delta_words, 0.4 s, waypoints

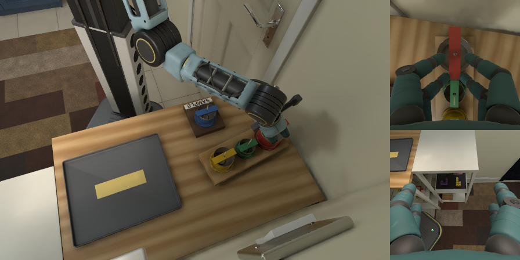R -732 485 365, 30 65 -70, -93 5 -35, 112, tips 19 -66 131, 19 66 131, -19 66 131, -19 -66 131. L 264 602 315, 41 89 21, 47 0 -88, 28, tips 19 22 131, 19 -22 131, -19 -16 132, -19 15 133. Base. Camera 734, 6 89 45, 100 -6 0

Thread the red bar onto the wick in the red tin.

R right 0 tipaway 0 L right 1 down 23 tipaway 0 open 1t500500500i500500500m500514495r500486495 B500500499
